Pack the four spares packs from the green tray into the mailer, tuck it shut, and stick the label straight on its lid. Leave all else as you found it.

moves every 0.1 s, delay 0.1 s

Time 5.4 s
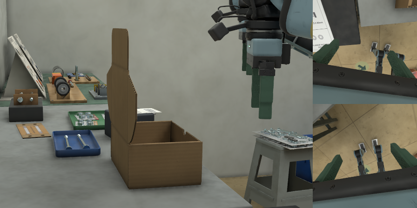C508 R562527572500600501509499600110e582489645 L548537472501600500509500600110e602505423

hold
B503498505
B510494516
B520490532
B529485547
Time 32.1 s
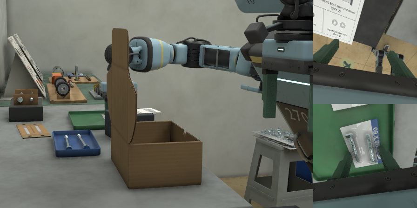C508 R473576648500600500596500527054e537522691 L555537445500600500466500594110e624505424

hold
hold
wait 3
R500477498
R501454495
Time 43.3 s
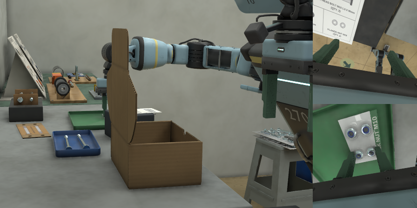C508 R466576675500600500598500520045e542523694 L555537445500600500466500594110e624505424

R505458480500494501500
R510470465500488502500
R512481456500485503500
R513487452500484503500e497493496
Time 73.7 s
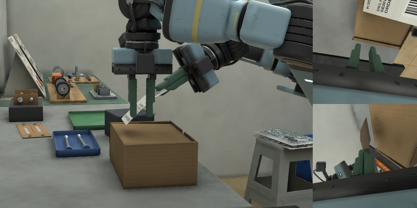C508 R504534519423548458549587510000e531502618 L494543491500600500598500519019e564502460

R503520503500499500500 L494505532
R507518502 L494504531e492499527
R509518501 L494504529
R509519501 L494504529500500500490
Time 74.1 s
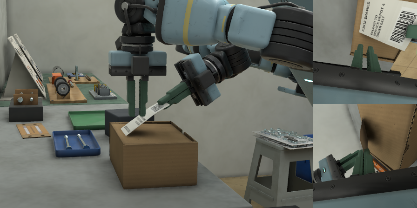C508 R506542520424548457549587510000e530507619 L491545504500600500598500519010e561502471

R507519502 L494507530
R506517502e499507497 L495510528
R504511501 L496517519
L498524510
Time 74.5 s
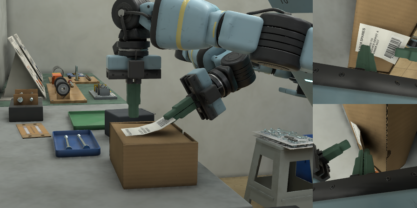C508 R508549521424548457549587510000e529511618 L489547515500600500598500519000e558505483

L499524503
L499520501
L500511500
hold
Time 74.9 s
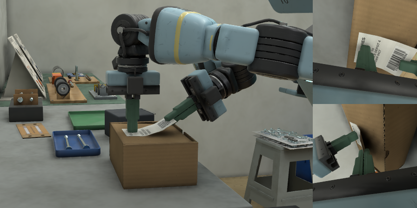C508 R509550520424548457549587511000e529511617 L489556518500600500598500519000e557509484

R500501500
L500507500
hold
hold
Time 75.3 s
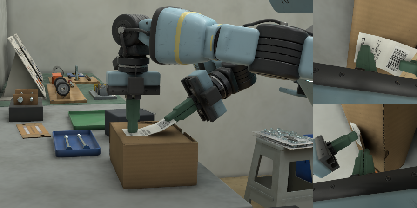C508 R509550520423548457549587511000e529511617 L489556518499600500598501519000e557509483

R500498500500500500512
R502495501
R511489508
R517485517499500500507 L500506500
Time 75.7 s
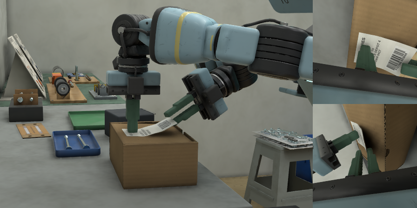C508 R510549521423548458549587511012e529511617 L489556518499600500598501519000e557509483

R505484531 L500499500
R489486542500500500507e511493548 L502492501
R482487544e515494553 L513491503e503489485
R482489540e517498549 L526495505e505489470
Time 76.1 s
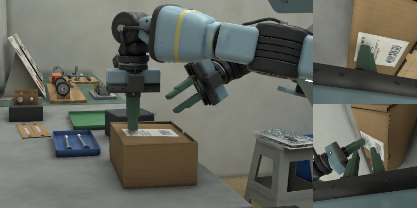C508 R511543533423548457549587510026e532508631 L489555518500600500598500519000e557509483

R482490540501500500507e519501547 L526504504e506495472
R479488544e524503549 L514511502
R477488548500500500507e529504549 L504514501
R477488549
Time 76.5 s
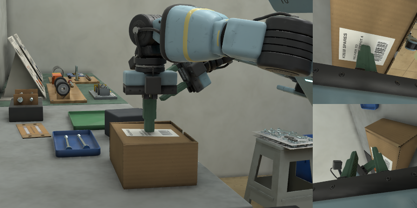C508 R502537554423548457549587511039e541508653 L498557520499600500598500519000e559506473

R482490540 L500503500
R490495520 L500495500
L508491502
L525493505
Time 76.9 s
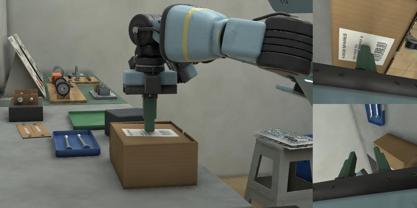C508 R496534568424548457549587510040e552510668 L498556520500600500598500519000e559506473

L530502506
L517511503
L504514501
L499509500
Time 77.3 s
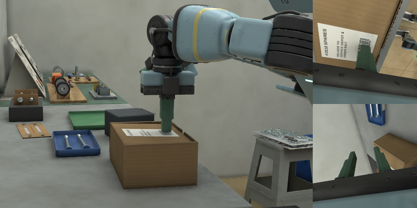C508 R496533567423548457549587510040e552510667 L508557521500600500598500519000e561506466

hold
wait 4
R498501500
hold
hold
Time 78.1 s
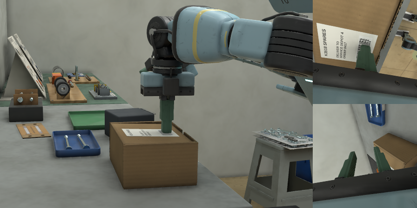C508 R496533567423548457549587510040e552510667 L508557521500600500598500519000e561506466

L499506500500500500500
hold
L499496499
L500474497e504483502
L501458489500500500522
L504462476
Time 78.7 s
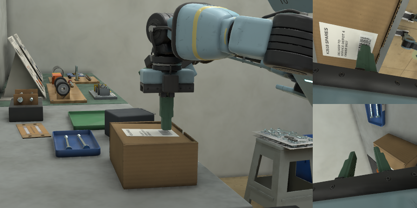C508 R495534567424548457549587510040e552510667 L507553521500600500598500519000e561503466

L506475463500500500539
L506480456
L506483454500500500534e516492470
L506483454e517492472
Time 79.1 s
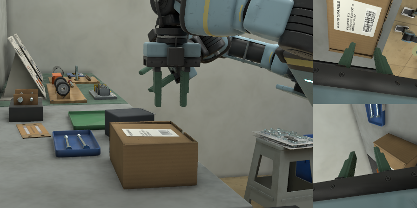C508 R496534567424548457549587510040e552510667 L509539506499600500598501519046e567498457

L505486463
L503494482
hold
L500500501
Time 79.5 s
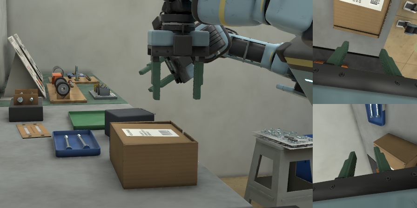C508 R496534567424548457549587510040e552510667 L512534491499600500598500519070e572496447

hold
hold
hold
hold
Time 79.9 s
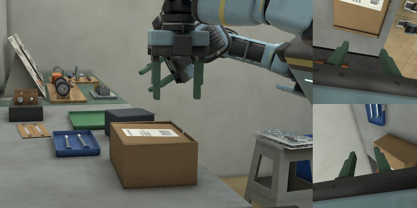C508 R496534567423548457549587510040e552510667 L512534492500600500598500519070e572496447

hold
hold
hold
hold
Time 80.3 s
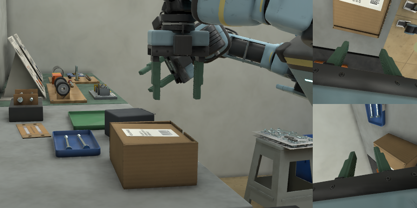C508 R496534567423548457549587510040e552510667 L512534492500600500598500519070e572496447

hold
hold
hold
hold
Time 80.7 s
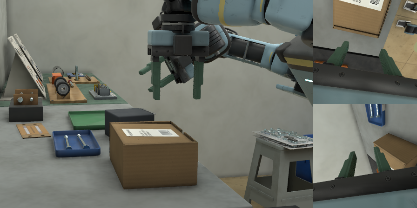C508 R496534567424548457549587510040e552510667 L512534492500600500598500519070e572496447

done
